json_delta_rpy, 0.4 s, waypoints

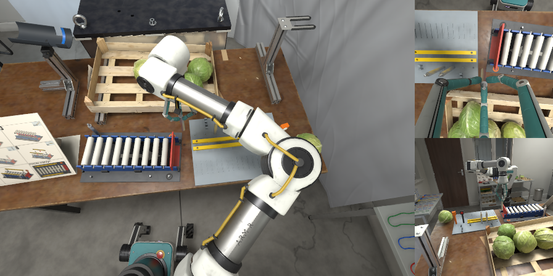R 608 -172 214, 1 0 -100, 36 93 0, 10, tips 0 -12 197, 10 6 198, -9 6 198. Base. Camera 227 -263 868, 41 -2 -91, 3 -100 3

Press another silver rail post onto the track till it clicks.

{"arm": {"position": {"x": -50.0, "y": 98.4, "z": 16.7}, "rotation": {"roll": 0.4, "pitch": 0.4, "yaw": 0.5}, "grip": 0.15, "thumb": {"thumb_x": 0.0, "thumb_y": 23.8, "thumb_z": -9.8}, "index": {"index_x": -29.4, "index_y": -17.7, "index_z": -15.2}, "middle": {"middle_x": 30.1, "middle_y": -17.7, "middle_z": -15.3}}}
